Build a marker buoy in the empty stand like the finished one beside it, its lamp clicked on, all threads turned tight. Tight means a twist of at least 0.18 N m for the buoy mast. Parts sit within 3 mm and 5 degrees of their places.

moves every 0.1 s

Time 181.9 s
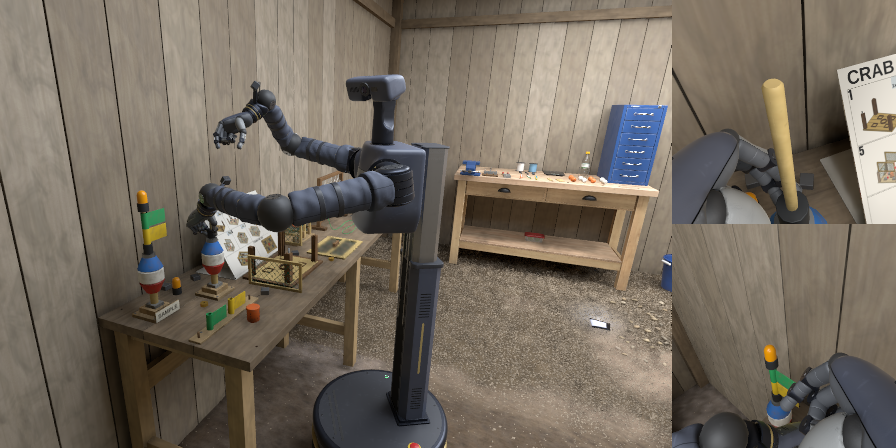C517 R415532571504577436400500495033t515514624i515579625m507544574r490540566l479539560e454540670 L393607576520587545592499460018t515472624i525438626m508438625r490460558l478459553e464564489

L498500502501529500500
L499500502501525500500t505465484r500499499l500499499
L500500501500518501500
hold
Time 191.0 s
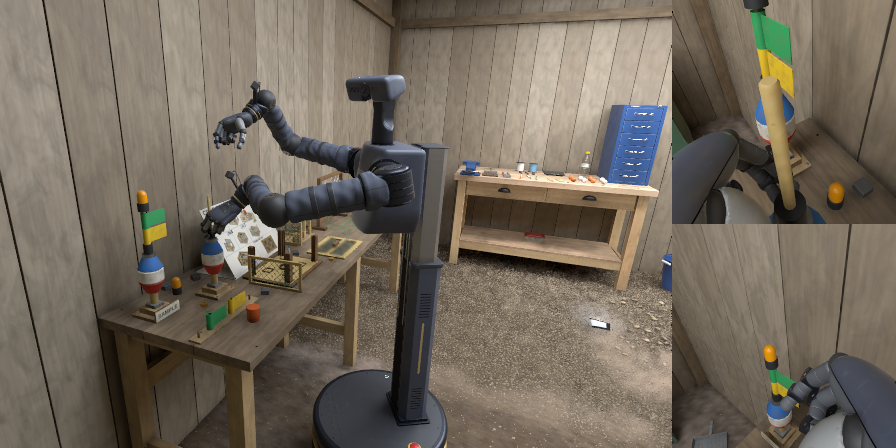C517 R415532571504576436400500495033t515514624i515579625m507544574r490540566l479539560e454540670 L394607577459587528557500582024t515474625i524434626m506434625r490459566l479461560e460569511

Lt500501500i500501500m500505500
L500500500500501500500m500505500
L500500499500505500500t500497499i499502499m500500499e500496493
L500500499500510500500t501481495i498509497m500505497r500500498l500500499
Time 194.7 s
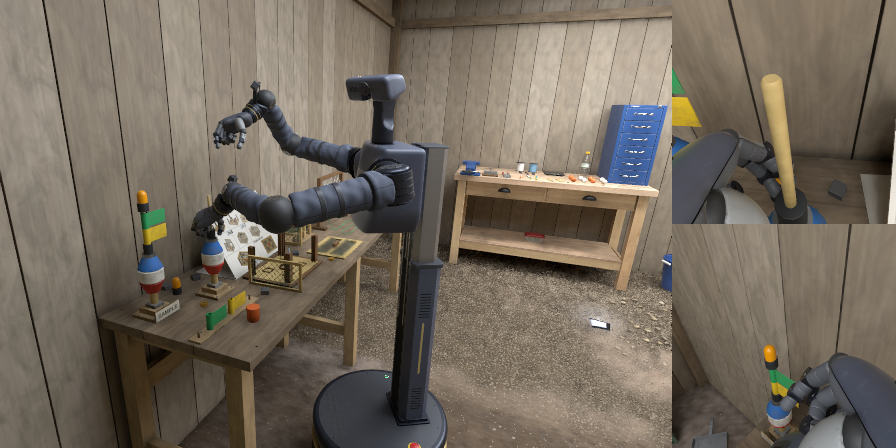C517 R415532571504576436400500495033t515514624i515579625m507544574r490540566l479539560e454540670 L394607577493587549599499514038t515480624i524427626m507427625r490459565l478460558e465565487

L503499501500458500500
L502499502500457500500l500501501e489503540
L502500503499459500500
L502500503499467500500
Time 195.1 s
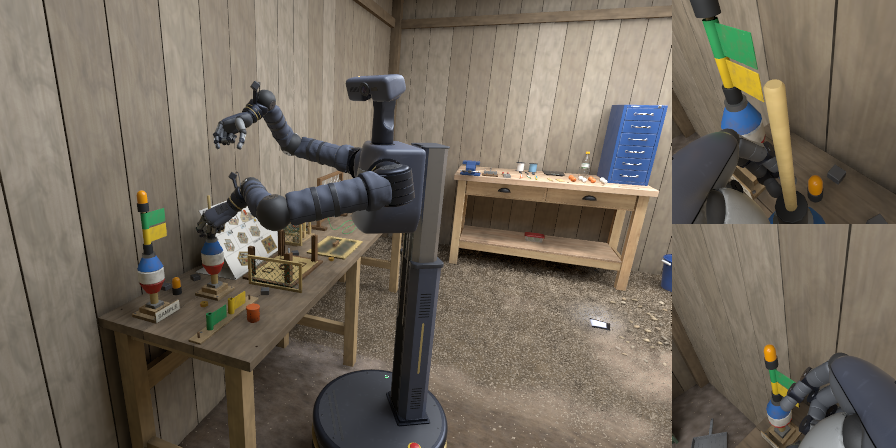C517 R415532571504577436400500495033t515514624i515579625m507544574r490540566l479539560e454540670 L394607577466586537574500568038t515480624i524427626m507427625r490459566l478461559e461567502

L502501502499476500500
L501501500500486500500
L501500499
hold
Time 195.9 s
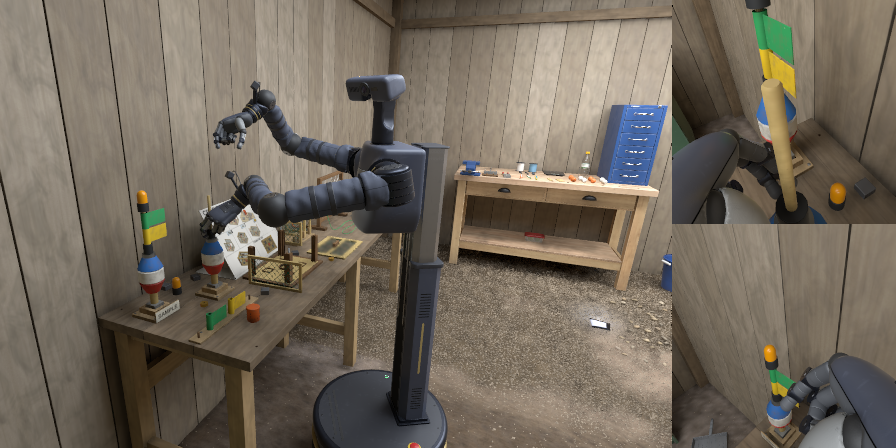C517 R415532571504576436400500495033t515514624i515579625m507544574r490540566l479539560e454540670 L394607577459587527556500583032t515477624i524430625m507430625r490459566l478461559e460568511

Lt500496500i500504500m500504500
Lt500496500i500504500m500504500
Li500505500m500504500
Lt500499500m500504500
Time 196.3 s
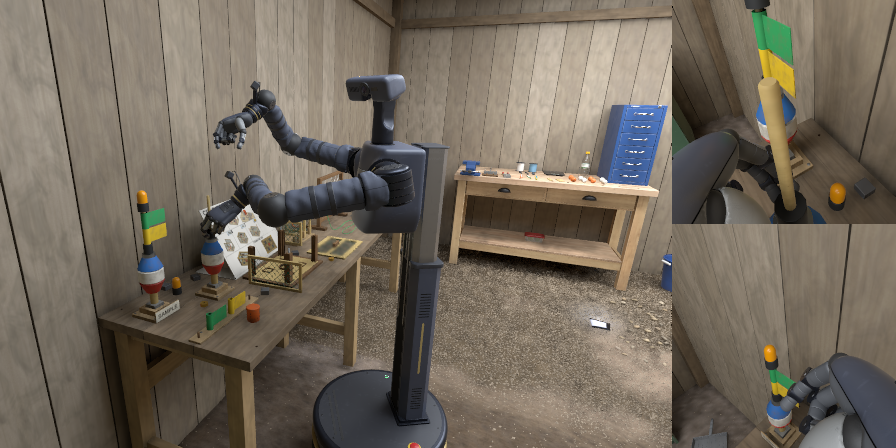C517 R415532571504576436400500495033t515514624i515579625m507544574r490540566l479539560e454540670 L394607577459587528556500583024t515474624i524435625m507434625r490459566l478461559e460568511

L500500500500501500500t500501500i500499500m500504500
L500500500500505500500m500504500e500497493
L500500499500510500500t500499500i499501500m500499500e500495487
L499500498500518500500t501485496i499508498m499505498r500500498l501500499
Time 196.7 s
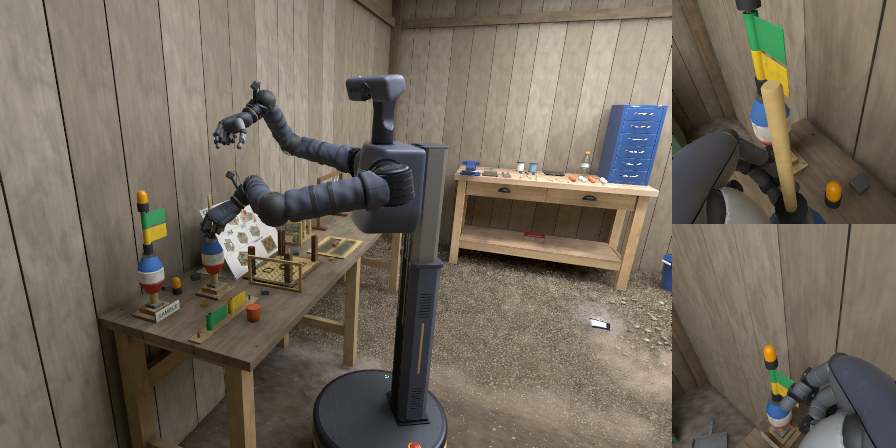C517 R415532571504576436400500495033t515514624i515579625m507544574r490540566l479539560e454540670 L394607577461587530562500579025t515476625i524434625m507437625r490459566l478461559e460567508

L498500498501527500500t502476493i498513497m499508496r500500497l501499497
L497500497501535500500t501480494i499511497
L497500498500540500500t502478493i498512496m500510496r500500497e509496461
L497501498500542500500t502475491i498513495m500512495r500500497l501500498
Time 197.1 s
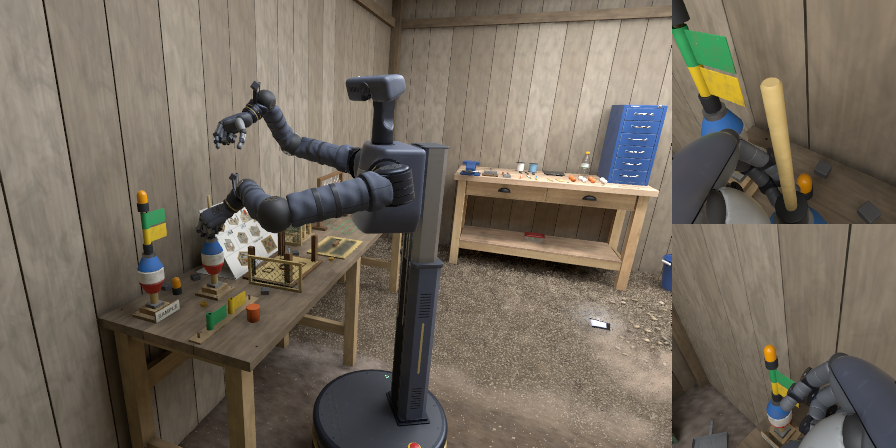C517 R415532571504576436400500495033t515514624i515579625m507544574r490540566l479539560e454540670 L394607577480587545591500541019t515472624i524437625m506438625r490459563l479460557e463567493

L497501499500542499500t503471489i498515494m499513494l501500498e507490475
L497500500501538499500t503468487i498516494m499515493r500500497l500500498e503487486
L497500501501533500500t504465485i497518493m499517492l500500498
L497501500501530500500r500499497l500500498
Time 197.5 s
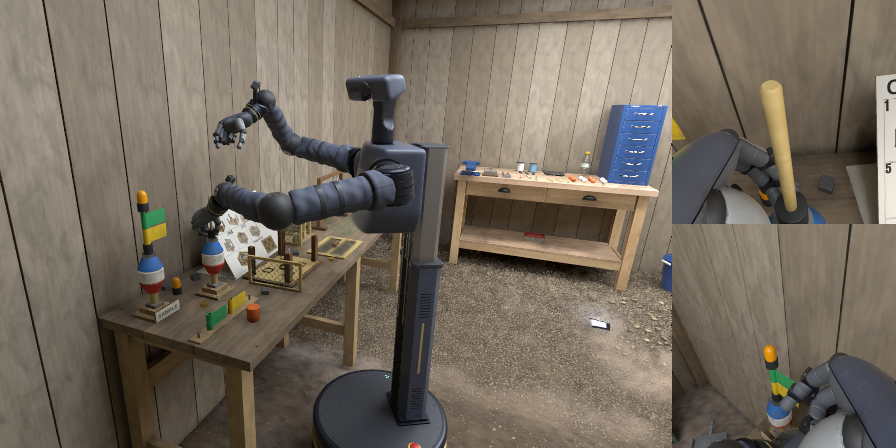C517 R415532571504576436400500495033t515514624i515579625m507544574r490540566l479539560e454540670 L393607577507587549599499487019t514472624i524438625m506437625r490459560l479460554e465563487

L497500501501530500500l500499498
L497500501500530500500r500499497l500499498
L498500502500529500500
L499500502501526500500
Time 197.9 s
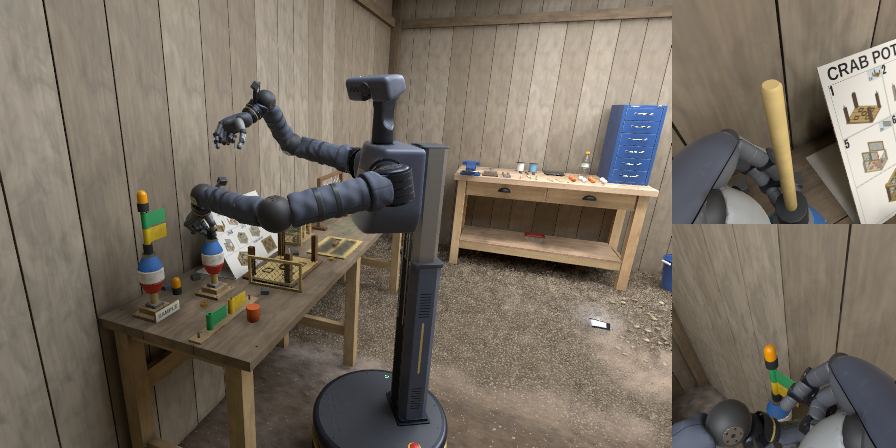C517 R415532571504577436400500495033t515514624i515579625m507544574r490540566l479539560e454540670 L393607577527587541585499447019t515471624i523438625m506437625r490458557l478459552e463567494

L500500502501519501500r500499499l500499499
hold
hold
L501500499500500500500
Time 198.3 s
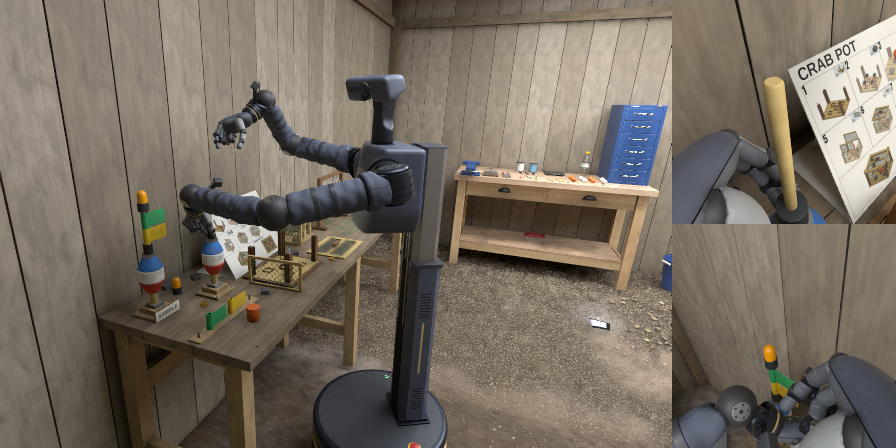C517 R415532571504576436400500495033t515514624i515579625m507544574r490540566l479539560e454540670 L393607577533587537575500434019t515471624i523437625m506437625r490458556l478458551e462568500

hold
L500500500
Lt502480494i499510497m499510496
Lt500498500i500501500m500501500
Lt500501500i500499500m500499500
Lt500502500i500498500m500497500
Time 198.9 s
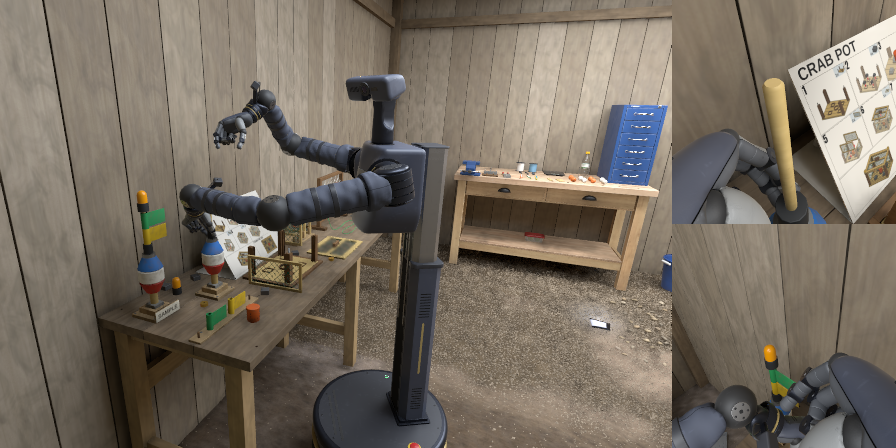C517 R415532571504576436400500495033t515514624i515579625m507544574r490540566l479539560e454540670 L393607577533587537575500434021t515473624i524436626m506437625r490458556l478458551e462568500

L500500500500498500500t500503500i500497500m500495500
L501500500500494500500t500506500i500493500m500492500r500501502l500501501
L501500499500487500500t500507500i500492499m500492500r500501504l500501504
L502500498500478500500t500505500i500494500l500501503e505491473
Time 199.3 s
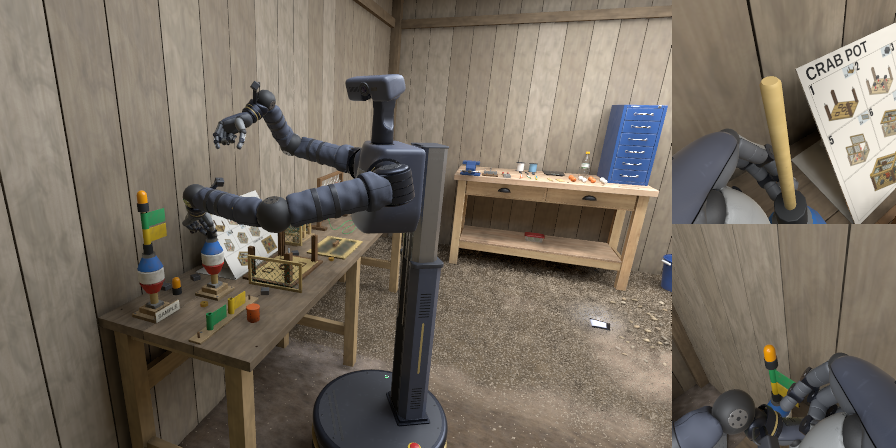C517 R415532571504576436400501495033t515514624i515579625m507544574r490540566l479539560e454540670 L393607577530587540581500441033t514478624i524429625m506429625r490459558l478459552e463568496

L502499498500473500500t501502500r500501506l501502505
L504499498500471500500r500501505l500500503
L504500500500470500500r500501505l500500503e504495486
L504500500500469499500r500500502l500500502e503506494
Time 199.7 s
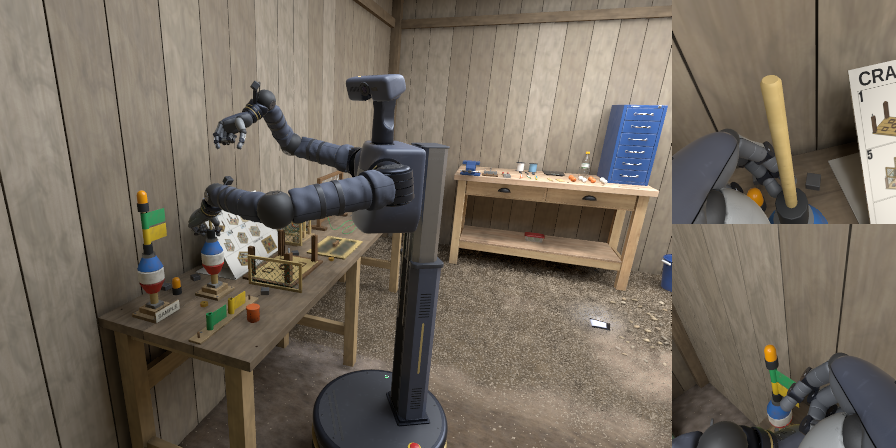C517 R415532571504576436400500495033t515514624i515579625m507544574r490540566l479539560e454540670 L394607577511587548598500478038t515480624i524427626m506427625r490460564l478460557e465563487

L503500500501467499500r500500502l501501503e501509501
L502499500500465500500
L502499501500462501500
L502499502500459501500e491505530
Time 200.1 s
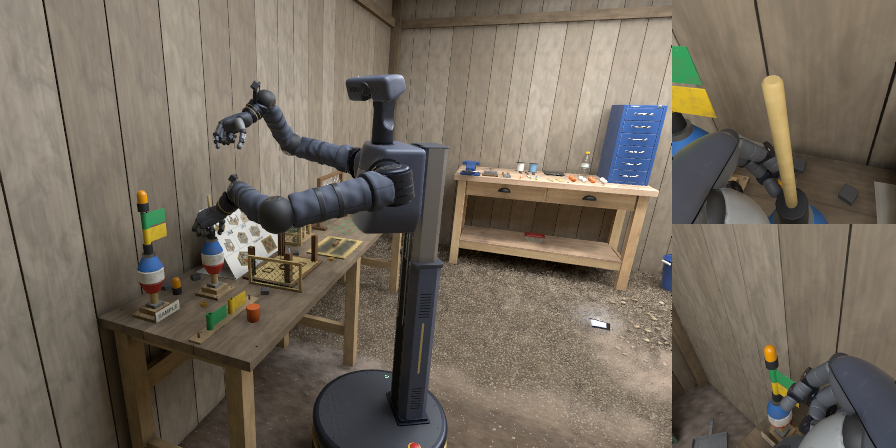C517 R415532571504577436400500495033t515514624i515579625m507544574r490540566l479539560e454540670 L394607576486587548596499529038t515480624i524427626m506427625r490460566l479461560e464566490

L503500503500458500500
L503500503499459500500
L502500502499466500500e493501541
L502500501500475500500
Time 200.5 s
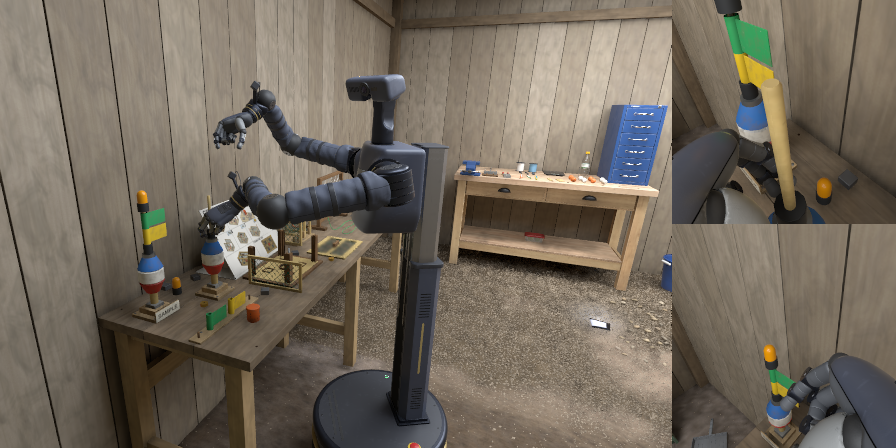C517 R415532571504576436400501495033t515514624i515579625m507544574r490540566l479539560e454540670 L394607577462586533566500576038t515480624i524427626m506427625r490460566l479461560e460568506

L501501500500486499500
hold
hold
hold
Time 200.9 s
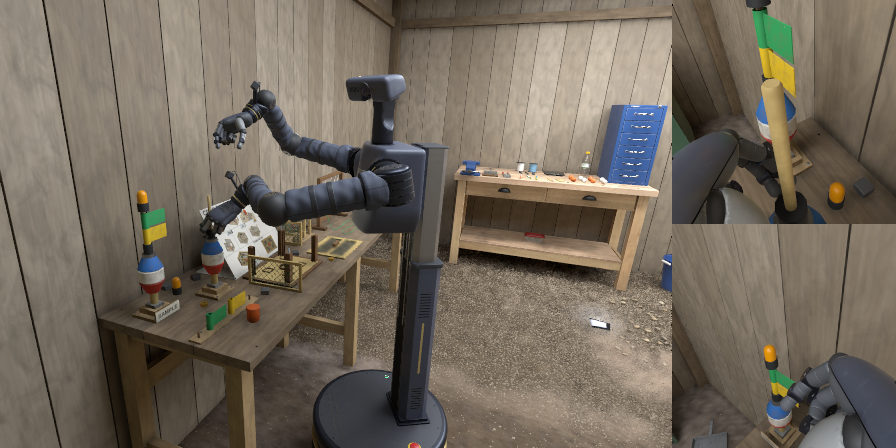C517 R415532571504577436400500495033t515514624i515579625m507544574r490540566l479539560e454540670 L394607577459587528556499583038t515480624i524427626m506427625r490460566l479461560e460568511

L500500500499500500500t500496500i500505499m500503500
Li500506499m500504500
Lt500496500i500505500
Lt500496500i500503500m500504500
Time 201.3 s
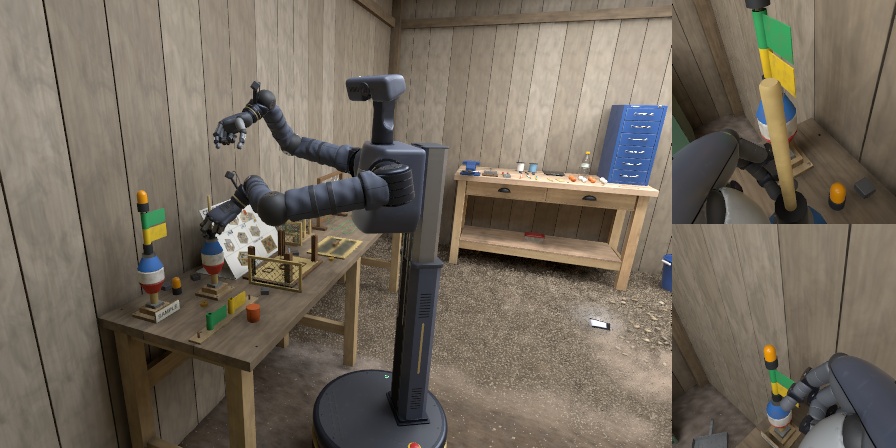C517 R415532571504576436400500495033t515514624i515579625m507544574r490540566l479539560e454540670 L394607577459587527556500583030t515476624i524432625m506430625r490460566l479461560e460568511

Li500503500m500504500
Lt500497500i500504500m500504500
Lt500496500i500504500m500504500
L500499500500501500500t500501500i500504500m500504500
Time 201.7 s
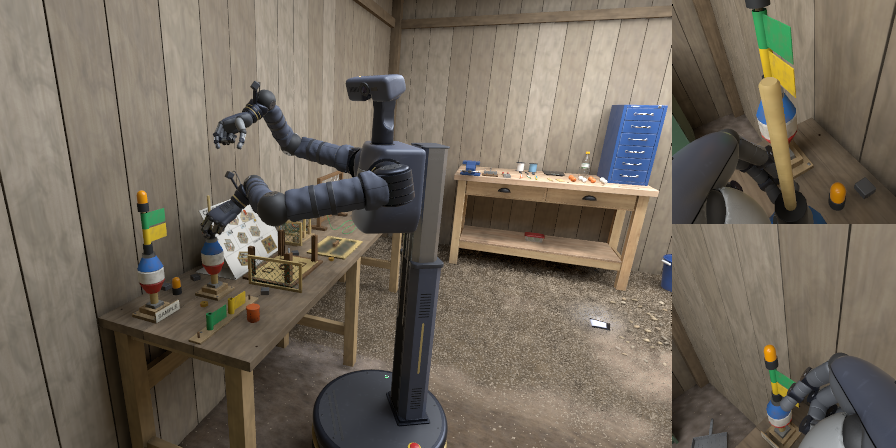C517 R415532571504576436400500495033t515514624i515579625m507544574r490540566l479539560e454540670 L394607577459587527556500583024t515474624i524435625m506434625r490460566l479461560e460568511

L500499500500505500500i500499500m500504500
L500500499500510500500m500504500
L499500498501518500500m500504500
L498500498501526500500t501487497i499507498m500504498r500500499l500500499e505497466
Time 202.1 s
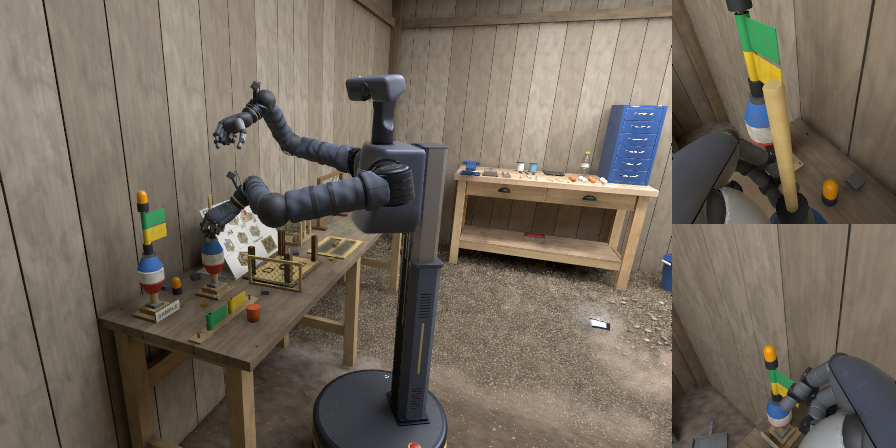C517 R415532571504576436400500495033t515514624i515579625m507544574r490540566l479539560e454540670 L394607577464587533568500574024t515476624i524434625m506439625r490460566l479461560e461568505

L497500497500535500500t502476493i498513497m500508496r500500497l500500497
L497500498500540500500t502474492i498513496m500509495l501500497
L497501499500543500500t502473491i498513496m499512494r500500497e509495466
L497501500501543500500t502471489i498515495m499515493r500500497l501499498e506489475
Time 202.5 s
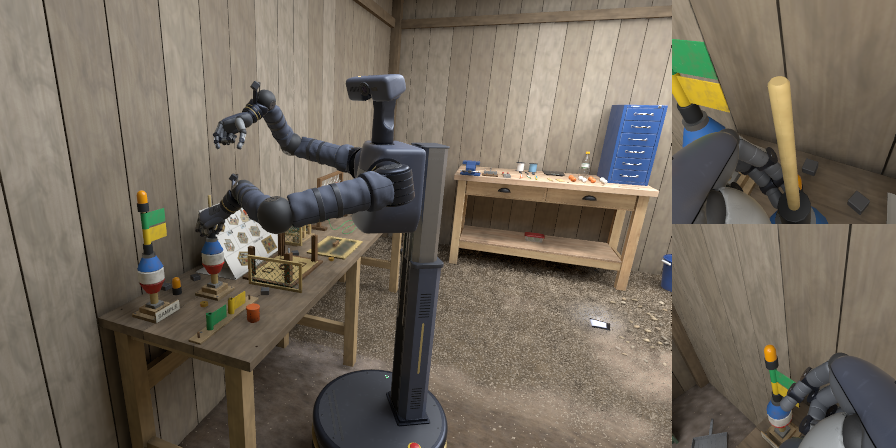C517 R415532571504577436400500495033t515514624i515579625m507544574r490540566l479539560e454540670 L394607577491587548598500519019t515472624i523437625m506438625r490460563l479461557e465564488

L497501499501538500500t503467487i498517494m499516492l500500498e503487485
L497501500501532500500t504466485m499517491r500500497l500500498
L497501500500529499500i498517493r500500497l500500498
L497500501500529500500l500499498
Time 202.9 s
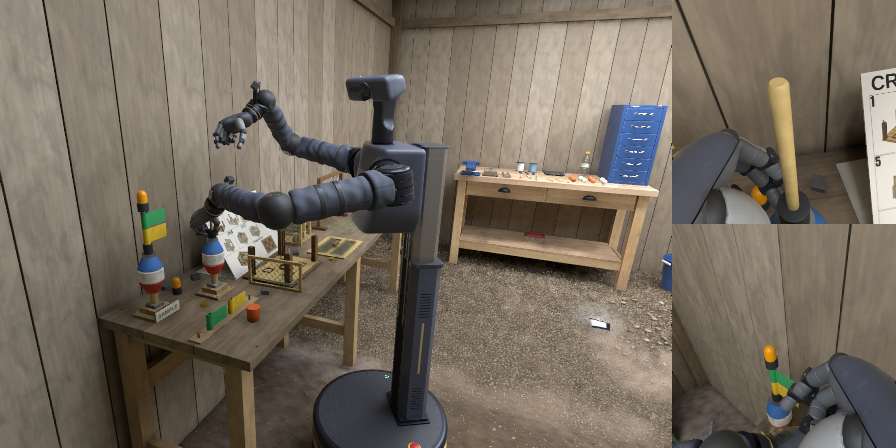C517 R415532571504576436400500495033t515514624i515579625m507544574r490540566l479539560e454540670 L393607577512587548597499477018t515471624i524437625m505438625r491460560l479461554e465563487

L497501501500530500500r500499497l500499498
L498500502500529500500
L499500503501526500500
L500500502501520500500t504468486i496519493m501516492r499499499l500499499
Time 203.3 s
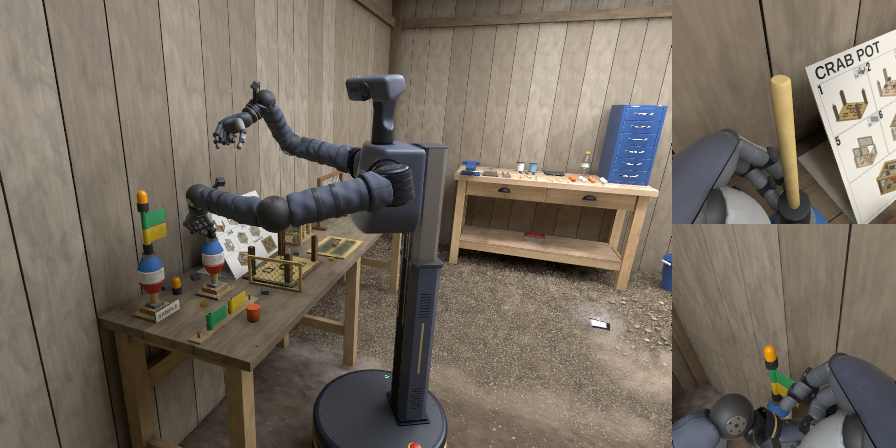C517 R415532571504577436400500495033t515514624i515579625m507544574r490540566l479539560e454540670 L393607577530587540580499440017t515470623i524436625m504439624r491459557l479460552e462567497

hold
L501500500500503501500t503473490i497517494m501514494r499499499l500499499
Lt502479493i498514495m501511495r500499499l500499499
hold
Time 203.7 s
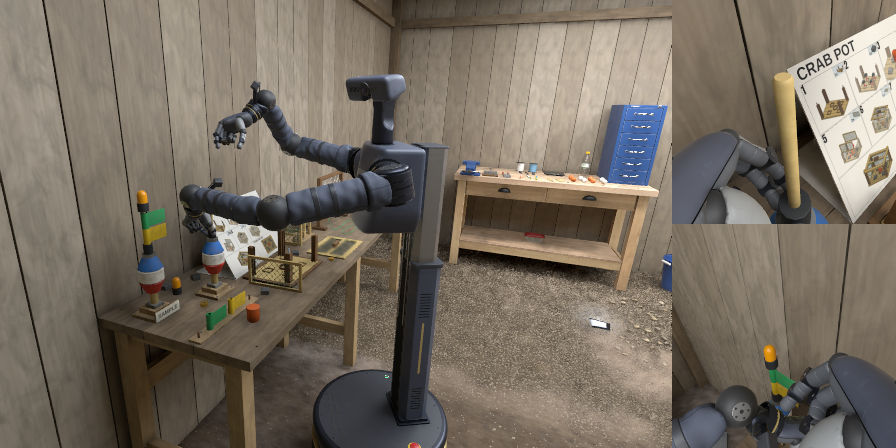C517 R415532571504577436400500495033t515514624i515579625m507544574r490540566l479539560e454540670 L393607577533587537574500433018t516470624i524436625m505439624r490458556l478458551e462568500

Lr500499499
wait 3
Lt500481494i498512496m500509496
L501499501500500500500t500492498i499505499m500504499
Lt500501500i500499500m500499500
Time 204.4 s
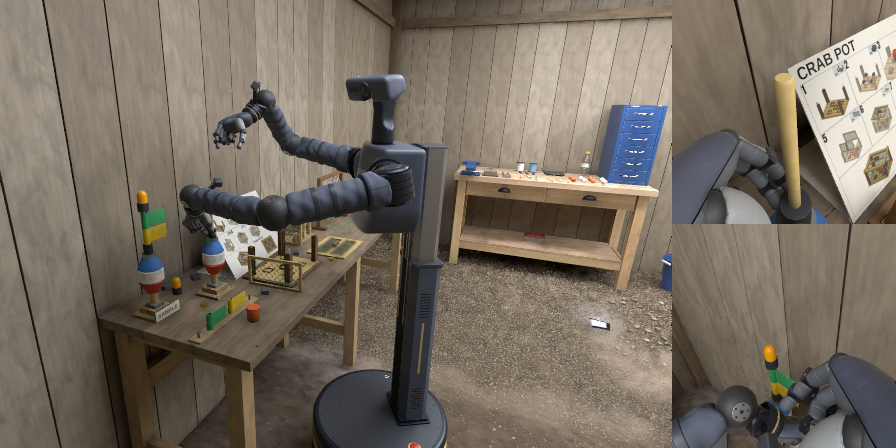C517 R415532571504576436400500495033t515514624i515579625m507544574r490540566l479539560e454540670 L393607577533587537574500433018t516471624i523436625m505439624r490457556l478458551e462568500

L500500500500499500500t500502500i500498500m500498500
L500500499500495500500t500503500i500497500m500496500
L501500499500490500500t500504500i500497500m500495500
L502500498500481500500t500507500i500493499m500491500r500500503l500502503
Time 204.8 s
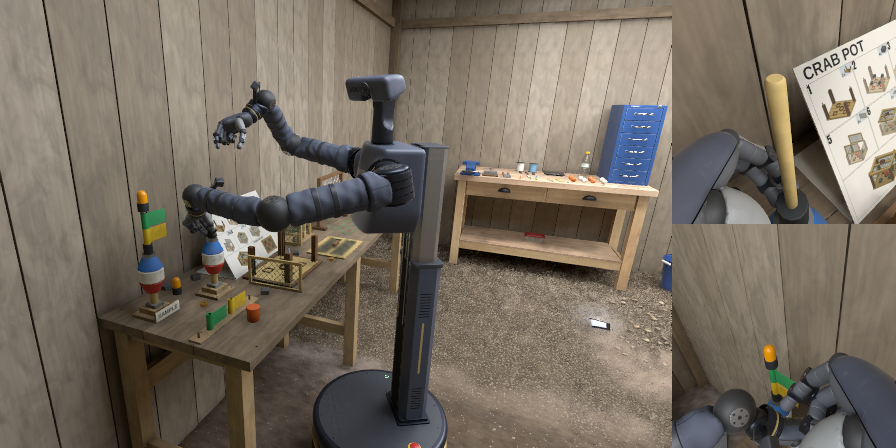C517 R415532571504576436400501495033t515514624i515579625m507544574r490540566l479539560e454540670 L393607577531587539579500439025t516474624i523433626m505435624r490457556l478458551e462568497

L502499498500474500500i500494500m501492501r500501503l500501503e506487471
L503499498500471500500m501494501r500502507l501502506
L504500499500470500500t499501501r500501504l501501503e504488483
L504500500501469500500e504502490
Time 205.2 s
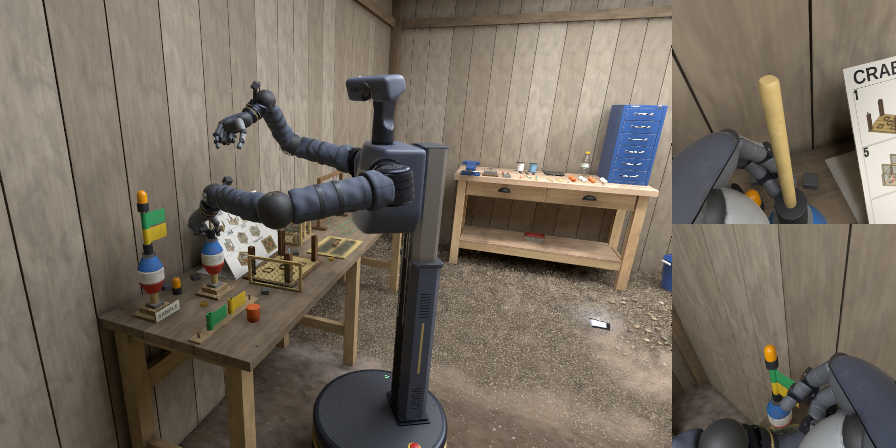C517 R415532571504576436400500495033t515514624i515579625m507544574r490540566l479539560e454540670 L394607577513587547597500475038t515480624i523427626m506428625r490459562l478460556e465562487

L503500500501467500500r500500502l500500502e502508498
L502499500500466500500
L502498501500463500500r500500502
L503499502500459500500r500500502l500500502
